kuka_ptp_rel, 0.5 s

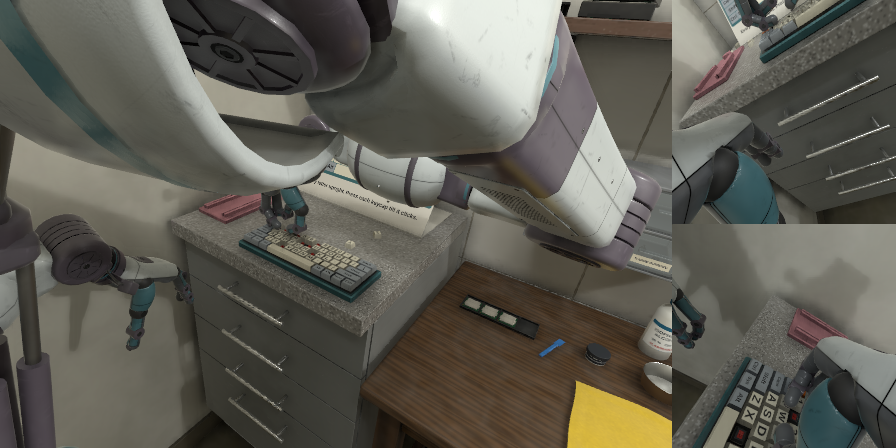R joints 64 35 -77 111 59 -63 3, 524 42 905, -5 -12 -99, 34 93 -13, 10, tips 24 36 133, 26 79 135, 8 55 92. L joints -30 19 -9 137 -5 -60 22, 292 200 782, 2 2 -100, -100 1 -2, 119, tips 22 14 152, 30 -130 154, 6 -130 154. Torso joints 560. Base. Camera -162 -305 1332, 84 28 -47, 35 -93 7

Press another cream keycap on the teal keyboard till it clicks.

R: PTP_REL {A1 -0.42, A2 -0.23, A3 -0.27, A4 -0.58, A5 -0.52, A6 0.37, A7 -0.24}
R: GRIP(9.7)
R: SET_middle({middle_x 0.0, middle_y -0.1, middle_z -1.5})
L: PTP_REL {A1 0.11, A2 0.01, A3 0.02, A4 0.03, A5 0.05, A6 -0.06, A7 -0.01}
